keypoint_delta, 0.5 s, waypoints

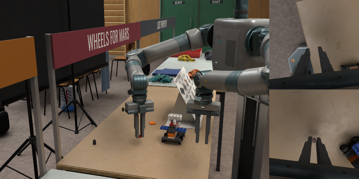R 18 574 1315, 0 100 0, 94 0 35, 15. L 275 522 1134, 1 100 0, -94 0 34, 26. Base. Camera 623, 0 26 97, 100 1 0

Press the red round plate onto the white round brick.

R627397517514500519489500486 L500500500 B500500500
